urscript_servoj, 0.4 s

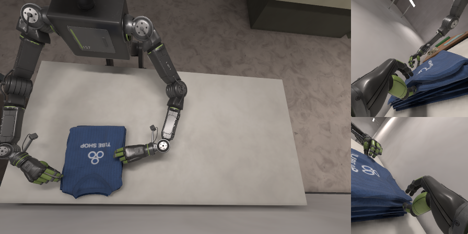R joints 57 25 -45 42 130 -53 -88, 680 -142 882, 35 57 -74, 38 64 67, 27, tips 15 26 124, 24 68 125, 6 68 125, -10 40 66, -21 39 60. L joints 48 36 -48 61 142 -61 -93, 576 129 885, 19 -72 -67, -17 65 -74, 28, tips 15 -25 124, 23 -68 125, 6 -68 125, -10 -40 66, -21 -39 60. Torso joints 389. Base. Camera 644 323 1740, -31 9 -95, -3 99 10
servoj([0.9886, 0.4423, -0.7837, 0.7243, 2.2620, -0.9197, -1.5432]) # right
rq_move(183) # right
set_thumb([0.015, 0.026, 0.124]) # right
set_index([0.024, 0.068, 0.125]) # right
set_middle([0.006, 0.068, 0.125]) # right
set_ring([-0.010, 0.040, 0.066]) # right
set_little([-0.021, 0.039, 0.060]) # right
servoj([0.8316, 0.6253, -0.8327, 1.0574, 2.4735, -1.0665, -1.6302]) # left
rq_move(180) # left
set_thumb([0.015, -0.025, 0.124]) # left
set_index([0.023, -0.068, 0.125]) # left
set_middle([0.006, -0.068, 0.125]) # left
set_ring([-0.010, -0.040, 0.066]) # left
set_little([-0.021, -0.039, 0.060]) # left
set_torso([0.389])
set_base([0.000, 0.000, 0.0000])

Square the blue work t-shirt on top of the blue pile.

servoj([0.9622, 0.5295, -0.7957, 0.8554, 2.2336, -0.8868, -1.4561]) # right
set_thumb([0.015, 0.025, 0.124]) # right
set_ring([-0.010, 0.040, 0.065]) # right
set_little([-0.021, 0.039, 0.059]) # right
servoj([0.8192, 0.6854, -0.8235, 1.1109, 2.4578, -1.0522, -1.5967]) # left
rq_move(179) # left
set_little([-0.021, -0.039, 0.059]) # left
set_base([0.000, 0.000, -0.0002])
